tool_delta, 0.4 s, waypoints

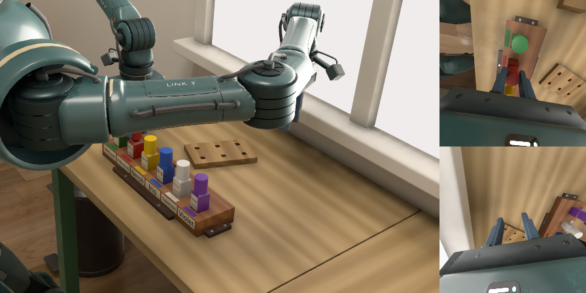R 181 536 1085, -1 100 0, -48 0 -87, 38. L -135 599 1122, -1 100 0, 81 0 59, 25. Base. Camera 699, 4 49 87, 100 -7 0

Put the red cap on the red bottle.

R500500500 L499500502500499609475 B500500500
